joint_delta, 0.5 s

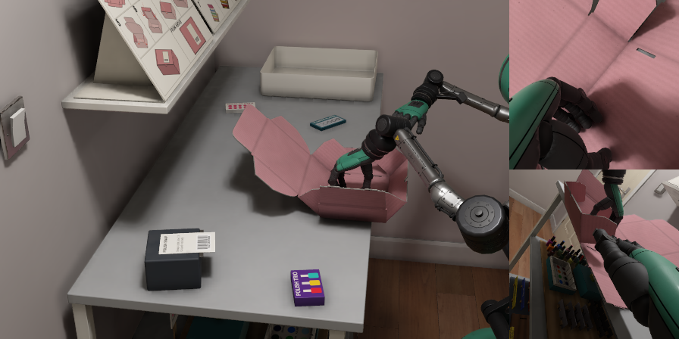R joints -18 30 50 117 107 -86 -69, 346 -375 814, 28 36 -89, 51 73 45, 28, tips 56 104 74, 26 141 100, 4 153 102, -17 145 98, -39 119 90. L joints 72 9 -64 91 37 -82 37, 536 -112 818, -4 3 -100, -86 51 5, 32, tips 15 -23 124, 21 -70 125, 4 -71 125, -13 -71 122, -28 -73 109. Torso joints 161. Base. Camera 809 1493 1706, -2 -89 -45, -100 3 -2

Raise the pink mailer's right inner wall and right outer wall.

R385278513547498629379501t500500500i500503496m501500500r500500499l499504495 L497496495486504500496505t500500500i500488502m501501501r500500500l500500500 B500500500
